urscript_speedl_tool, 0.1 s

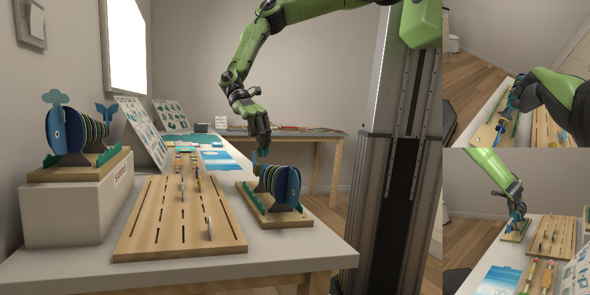R 117 104 643, 26 96 -12, 22 -18 -96, 0, tips 16 42 123, 21 56 125, 4 55 124, -10 40 66. Base. Camera 250, 1 18 98, 100 -3 0

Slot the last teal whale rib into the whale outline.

speedl(in_tool([-0.028, -0.022, 0.101, 0.00, 0.00, 0.00]), a=5)
rq_move(254)
set_thumb([0.000, 0.000, 0.000])
set_index([0.000, 0.000, 0.000])
set_middle([0.000, 0.000, 0.000])
set_ring([0.000, 0.000, 0.000])
set_base([0.000, 0.000, 0.00])
